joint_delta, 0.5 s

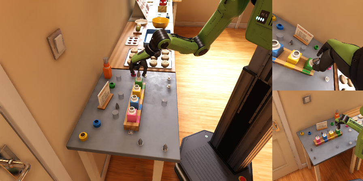R joints 2 23 118 -90 41, 465 -311 126, 0 0 -100, 81 -58 0, 23, tips 15 20 124, 15 73 125, 7 44 74, -10 40 66. Torso joints 803. Base. Camera 742 388 657, -27 -71 -65, -93 37 -2

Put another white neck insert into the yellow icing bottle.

R536508541415515499t500500500i500499500m500500500r500501500 B500500500
